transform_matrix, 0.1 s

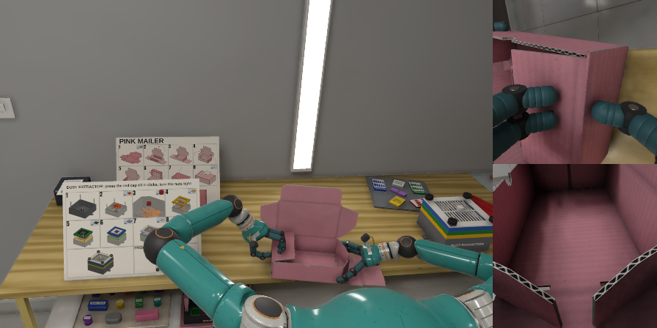R 522 -99 25, 20 90 -39, 98 -22 -1, 126, tips 0 -83 139, 12 82 140, -12 80 142. L 533 112 67, -12 -63 -76, 15 75 -64, 27, tips 0 22 129, 12 -22 131, -12 -22 131. Base. Camera -447 344 944, 87 -11 -48, -11 -99 3
right matrix: 0.096 0.976 0.195 0.522 0.382 -0.217 0.898 -0.099 0.919 -0.011 -0.394 0.025; gripper: 0.126; thumb: 0.000 -0.083 0.139; index: 0.012 0.082 0.140; middle: -0.012 0.080 0.142
left matrix: -0.982 0.146 -0.120 0.533 0.189 0.750 -0.634 0.112 -0.003 -0.645 -0.764 0.067; gripper: 0.027; thumb: 0.000 0.022 0.129; index: 0.012 -0.022 0.131; middle: -0.012 -0.022 0.131
base: 0.000 0.000 0.000

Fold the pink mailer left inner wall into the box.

right matrix: 0.095 0.975 0.201 0.522 0.384 -0.223 0.896 -0.097 0.918 -0.008 -0.395 0.024; thumb: 0.000 -0.085 0.139; index: 0.012 0.088 0.137; middle: -0.012 0.075 0.145
left matrix: -0.982 0.146 -0.121 0.532 0.190 0.751 -0.632 0.110 -0.001 -0.644 -0.765 0.064; gripper: 0.030; thumb: 0.000 0.022 0.130; index: 0.012 -0.025 0.133; middle: -0.012 -0.024 0.132
